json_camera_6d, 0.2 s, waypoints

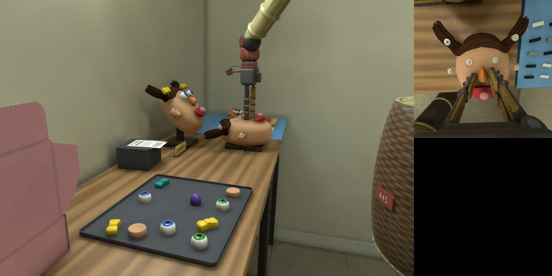R 164 -96 1221, 1 97 26, 32 -25 92, 35. Camera 360, 0 -97 -26
{"arm": {"position": [0.164, -0.096, 1.221], "rotation": [-0.949, -0.075, 0.306, 0.315, -0.248, 0.916], "gripper": 0.035}}

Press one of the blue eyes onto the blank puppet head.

{"arm": {"position": [0.162, -0.135, 1.210], "rotation": [-0.952, -0.077, 0.297, 0.307, -0.251, 0.918], "gripper": 0.035}}
